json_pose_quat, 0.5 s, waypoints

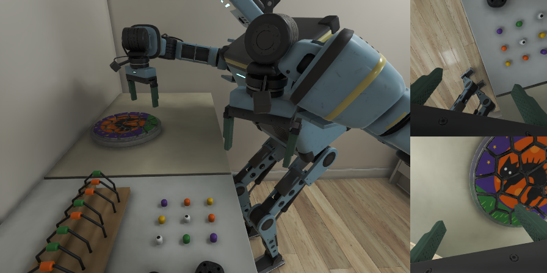R 531 -143 162, -1 0 -100, 50 -87 0, 110. L 392 363 201, 0 0 -100, 61 -79 0, 110. Base. Camera 636 670 439, -35 -81 -48, -92 39 1
{"right": {"position": [0.531, -0.143, 0.162], "rotation": [0.000, 0.966, 0.258, -0.003], "gripper": 0.110}, "left": {"position": [0.392, 0.363, 0.201], "rotation": [0.000, -0.947, -0.321, 0.002], "gripper": 0.110}, "base": [0.000, 0.000, 0.000]}

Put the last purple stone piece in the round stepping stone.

{"done": true}
